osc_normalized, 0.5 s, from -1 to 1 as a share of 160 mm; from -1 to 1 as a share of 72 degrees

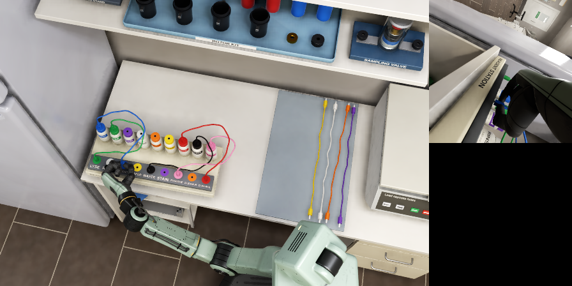R 488 622 831, 97 -14 -22, 15 99 0, 0, tips 22 42 129, 24 67 132, 8 54 75, -14 52 67. Base. Camera -177 210 2530, 41 4 -91, 6 -100 -2

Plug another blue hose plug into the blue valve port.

[0.000, -0.011, -0.081, 0.030, -0.001, 0.003, 1.00, -0.001, 0.003, -0.014, -0.007, 0.008, 0.025, 0.000, 0.000, 0.000, 0.000, 0.000, 0.000, 0.000, 0.000, 0.000]
